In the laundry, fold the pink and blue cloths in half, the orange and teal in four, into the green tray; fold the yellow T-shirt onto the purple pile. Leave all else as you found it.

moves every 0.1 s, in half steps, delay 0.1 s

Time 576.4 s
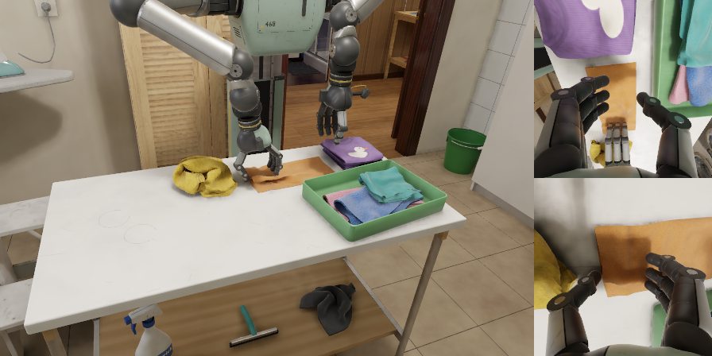C531 R497633488519598508590480540064t500458645i523540646m500540646r477540646e421527496 L549610505500600499525500403039t500529645i523472647m500473646r477472647e595497550

R499500504
hold
hold
hold
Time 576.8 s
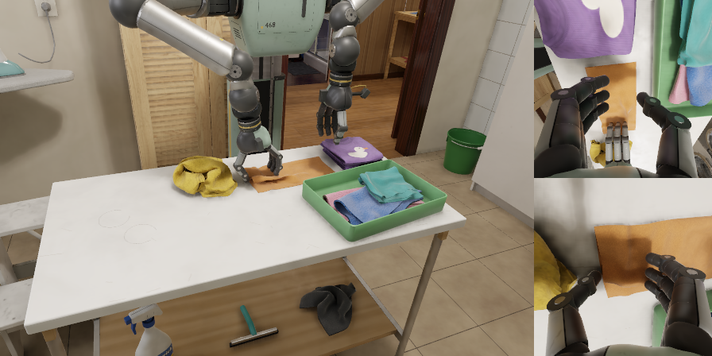C531 R497633488519598508589480540064t500458645i523540646m500540646r477540646e421527496 L549610505500600500525500403039t500529645i523472647m500473646r477472647e595498550

R504498501
R506500501500500498500
R509500504501500496500
R509498506
R511498506500500498500
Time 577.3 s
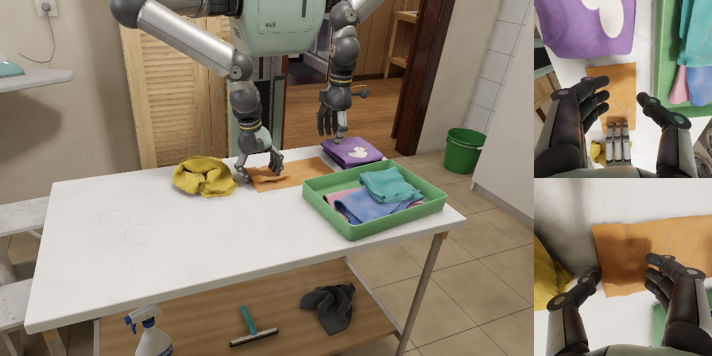C531 R498634488520598509589478540064t500458645i523540646m500540646r477540646e421528496 L549610505500600500525500403039t500529645i523472647m500473646r477472647e595498550

R511498506
R511498506500500498500
R513496509
R513496509500500498500
